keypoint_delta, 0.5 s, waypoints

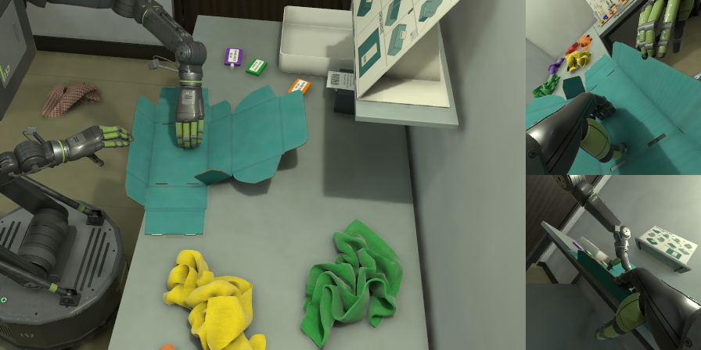R -352 1204 1184, 55 77 33, 65 -64 40, 89, tips 15 -6 125, 21 98 126, 4 99 126, -11 99 122, -28 95 107. L -163 1212 1257, 0 100 -1, 2 1 100, 60, tips 16 -11 123, 21 -87 125, 4 -86 125, -12 -86 122, -27 -88 109. Base. Camera 2028, 3 74 68, 100 -4 0

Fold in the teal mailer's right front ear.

R499527375468509481499526474t500498500i500502499m500502499r498502499l500506497 L497514501500499505499500496t500501500i500501500m500501501r500500500l500500500 B500500500
